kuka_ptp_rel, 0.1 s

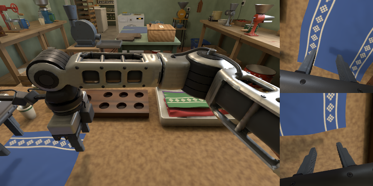R joints 91 -1 -85 88 88 -95 6, 387 87 851, 6 0 -100, 99 -14 6, 48. L joints 93 63 -88 113 91 -92 -48, 414 273 851, 6 0 -100, -99 14 -6, 48. Torso joints 273. Base. Head -12 35. Camera 126 -18 1164, 80 -17 -57, -21 -98 0

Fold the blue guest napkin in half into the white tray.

R: PTP_REL {A1 -0.36, A2 -2.76, A3 0.06, A4 -2.38, A5 0.15, A6 0.03, A7 1.29}
L: PTP_REL {A1 -0.36, A2 2.01, A3 0.10, A4 -0.38, A5 0.13, A6 -0.43, A7 -3.26}
